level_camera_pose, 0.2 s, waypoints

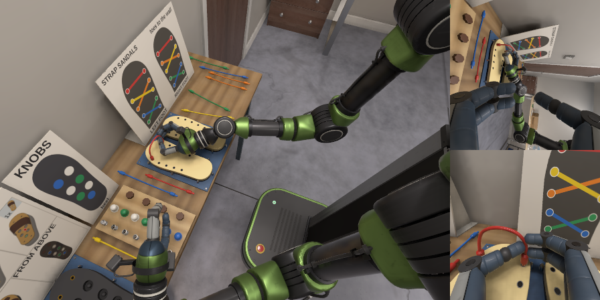R -212 700 443, -95 17 27, 24 -17 96, 0, tips 0 -8 130, 12 8 131, -12 9 131. L -131 535 146, -6 27 96, 6 -96 27, 27, tips 0 22 129, 12 -21 131, -12 -21 131. Base. Camera 1586, 3 87 49, 100 -3 0
R447675361405517527524483596000t500500500i500500500m500500500 L467634287494527596506404527027t500500500i500500500m500500500 B500500500

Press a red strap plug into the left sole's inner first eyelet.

R447676360405517527524483596001t500509494i500492496m500492496 L467634286494527596506404527027
